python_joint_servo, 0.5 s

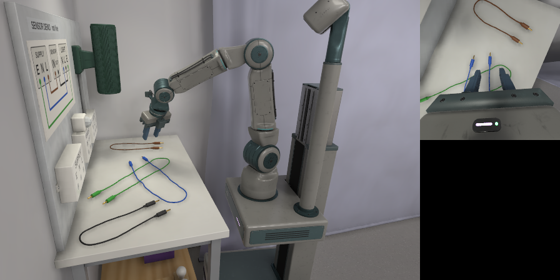R joints -18 2 -27 117 -27 44 61, 491 -141 132, 27 -38 -89, -80 -60 1, 42. Torso joints 359. Base. Camera 412 929 507, -15 -93 -35, -99 14 3
arm.servo_j([-0.307, 0.038, -0.471, 2.049, -0.470, 0.761, 1.065])
arm.gripper.move(0.042)
torso.move(0.359)
base.move(0.000, 0.000, 0.000)

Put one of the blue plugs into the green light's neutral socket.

arm.servo_j([-0.538, 0.395, -0.569, 1.963, -0.887, 0.781, 1.915])
arm.gripper.move(0.025)
